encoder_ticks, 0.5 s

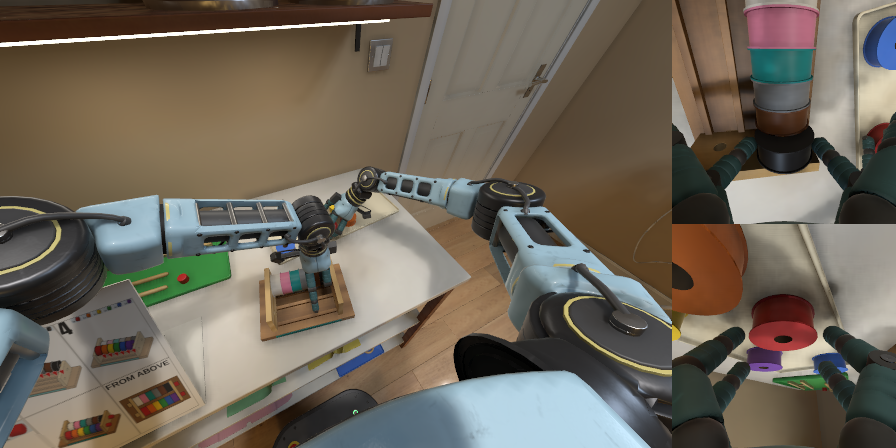R joints 70 49 -88 72 -66 49 31, 593 -211 820, 25 56 -79, -91 41 0, 67, tips 18 -42 131, 19 42 131, -19 41 131, -19 -41 131. L joints 102 -8 -115 83 -83 64 78, 420 -113 858, 14 -2 -99, 97 -18 14, 112, tips 19 92 116, 19 -95 112, -19 -34 131, -19 35 131. Torso joints 663. Base. Camera 127 -35 1362, 61 -28 -74, -41 -91 0
2847,2610,1047,2870,1302,2603,2406,67,18,-42,131,19,42,131,-19,41,131,-19,-41,131,3205,1955,744,2990,1106,2778,2937,112,19,92,116,19,-95,112,-19,-34,131,-19,35,131,663,0,0,2048

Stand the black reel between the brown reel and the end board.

2848,2610,1047,2871,1302,2604,2407,68,18,-42,131,19,42,131,-19,41,131,-19,-42,131,3183,1946,725,2980,1088,2758,2944,112,19,92,116,19,-95,112,-19,-28,131,-19,29,130,663,0,0,2048
